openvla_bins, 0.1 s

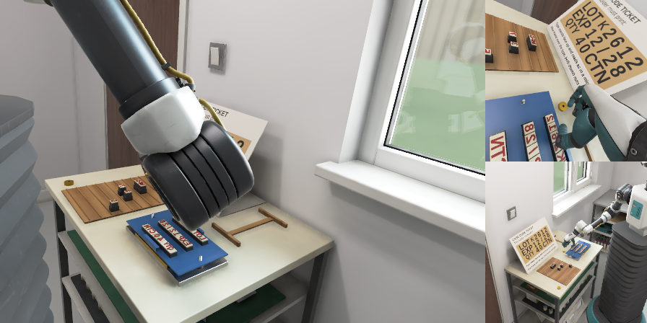R -135 130 839, -12 94 32, 8 -32 95, 23, tips 16 19 108, 17 71 107, 6 44 73, -10 40 65, -21 39 58. Base. Camera 458, 11 -94 -33

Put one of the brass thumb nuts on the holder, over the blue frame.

130 129 136 129 115 123 55 128 129 127 127 129 128 128 128 128 128 128 128 128 128 128 128 128 128
